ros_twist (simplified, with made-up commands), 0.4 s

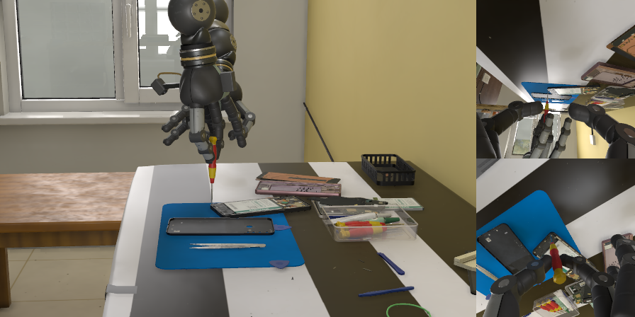R 330 95 800, 13 1 -99, 41 91 7, 5, tips 0 -12 144, 23 78 145, 0 11 146, -23 78 145. L 348 271 788, 0 -71 -70, 100 0 0, 29, tips 0 24 129, 23 -102 129, 0 -23 131, -23 -103 129. Base. Camera 322 -1054 1051, 4 97 -22, 100 -4 0

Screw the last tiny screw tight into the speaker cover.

right_twist: {linear: {x: 0.001, y: -0.002, z: 0.012}, angular: {x: -0.01, y: 0.03, z: 1.82}}
right_gripper: {position: 0.000}
right_thumb: {thumb_x: 0.000, thumb_y: 0.000, thumb_z: 0.000}
right_index: {index_x: 0.000, index_y: 0.000, index_z: 0.000}
right_middle: {middle_x: 0.000, middle_y: 0.000, middle_z: 0.000}
right_ring: {ring_x: 0.000, ring_y: 0.000, ring_z: 0.000}
left_twist: {linear: {x: 0.000, y: 0.000, z: 0.000}, angular: {x: 0.00, y: 0.00, z: 0.00}}
left_gripper: {position: 0.029}
left_thumb: {thumb_x: 0.000, thumb_y: 0.000, thumb_z: 0.000}
left_index: {index_x: 0.000, index_y: 0.000, index_z: 0.000}
left_middle: {middle_x: 0.000, middle_y: 0.000, middle_z: 0.000}
left_ring: {ring_x: 0.000, ring_y: 0.000, ring_z: 0.000}
cmd_vel: {linear: {x: 0.000, y: 0.000}, angular: {z: 0.000}}
